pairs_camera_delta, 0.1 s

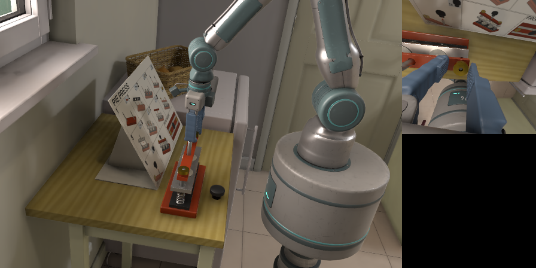R -16 -10 1205, -8 83 55, 29 -51 81, 42. Base. Camera 710, 11 -87 -47

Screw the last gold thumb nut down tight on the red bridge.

position x=-2 y=+1 z=-3 rotation rx=-0.1 ry=-0.4 rz=+0.8 | base forward=+0 left=+0 turn_left=+0.0
